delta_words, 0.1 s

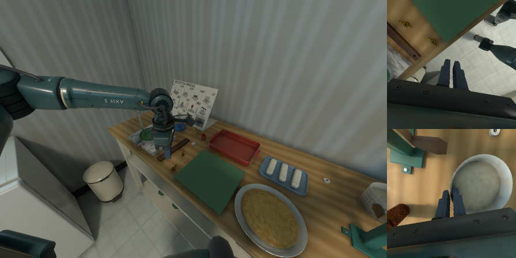R 686 454 177, -22 95 20, 28 -14 95, 8. L -93 349 345, 0 100 1, -1 1 -100, 8. Base. Head 10 34. Camera 1393, 0 56 83, 100 0 0

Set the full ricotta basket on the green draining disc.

R right 0 close 8 L right 0 open 1 B500500500
